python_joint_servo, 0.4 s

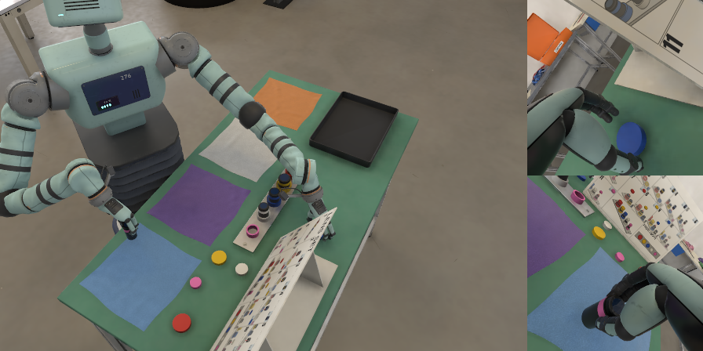R joints 33 39 -29 129 68 -108 67, 430 -129 96, 0 0 -100, 90 43 0, 22, tips 12 21 104, 17 56 105, 3 56 105. L joints 53 34 -12 50 49 -68 30, 681 369 29, 0 0 -100, -99 -14 0, 59, tips 12 -4 105, 18 -75 105, 3 -75 105. Torso joints 256. Base. Camera 1206 -125 1103, -56 33 -76, 50 87 0
right.servo_j([0.570, 0.681, -0.509, 2.248, 1.194, -1.880, 1.166])
right.gripper.move(0.022)
right.move_thumb(0.012, 0.021, 0.104)
right.move_index(0.017, 0.056, 0.105)
right.move_middle(0.003, 0.056, 0.105)
left.servo_j([0.924, 0.585, -0.211, 0.865, 0.854, -1.194, 0.529])
left.gripper.move(0.059)
left.move_thumb(0.012, -0.004, 0.105)
left.move_index(0.018, -0.075, 0.105)
left.move_middle(0.003, -0.075, 0.105)
torso.move(0.256)
base.move(0.000, 0.000, 0.000)

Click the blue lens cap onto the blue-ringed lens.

right.servo_j([0.571, 0.681, -0.509, 2.248, 1.195, -1.881, 1.166])
right.gripper.move(0.007)
right.move_thumb(0.016, 0.048, 0.094)
right.move_index(0.017, 0.037, 0.097)
right.move_middle(0.004, 0.048, 0.102)
left.servo_j([0.916, 0.573, -0.220, 0.837, 0.838, -1.149, 0.512])
left.gripper.move(0.047)
left.move_thumb(0.013, -0.016, 0.105)
left.move_index(0.018, -0.068, 0.105)
left.move_middle(0.003, -0.071, 0.105)
